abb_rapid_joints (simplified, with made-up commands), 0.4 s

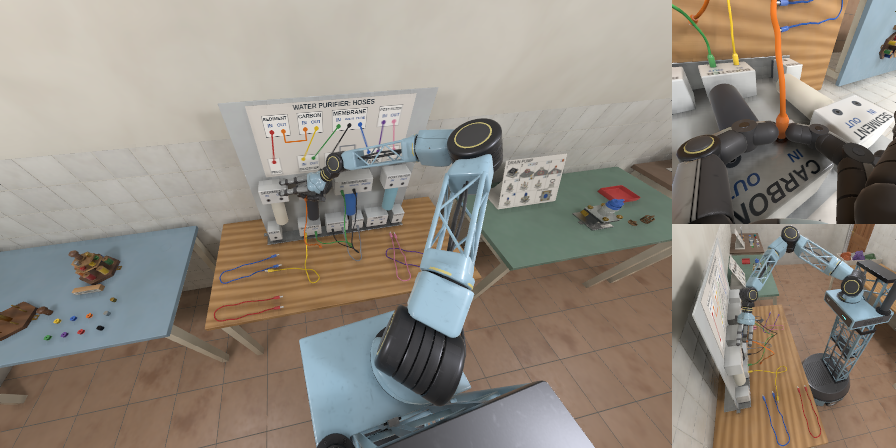R joints 46 66 65 101 -47 29 -54, 809 107 1150, 27 53 -80, 4 83 56, 7, tips 0 -19 157, 30 126 155, 0 12 160, -30 126 156. Torso joints 744. Base. Head -16 50. Camera 13 182 1891, 62 -18 -77, -28 -96 0
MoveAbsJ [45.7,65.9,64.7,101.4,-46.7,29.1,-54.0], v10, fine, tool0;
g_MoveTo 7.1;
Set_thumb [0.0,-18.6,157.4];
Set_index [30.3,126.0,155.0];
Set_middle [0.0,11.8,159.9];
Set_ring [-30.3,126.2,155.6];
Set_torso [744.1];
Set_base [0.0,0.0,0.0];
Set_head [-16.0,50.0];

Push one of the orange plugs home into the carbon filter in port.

MoveAbsJ [46.1,65.4,64.7,102.8,-46.8,28.3,-53.9], v20, fine, tool0;
g_MoveTo 6.0;
Set_thumb [0.0,-19.6,157.5];
Set_index [30.3,125.5,154.7];
Set_middle [0.0,12.8,160.0];
Set_ring [-30.3,126.4,155.5];
Set_base [0.1,0.0,0.0];
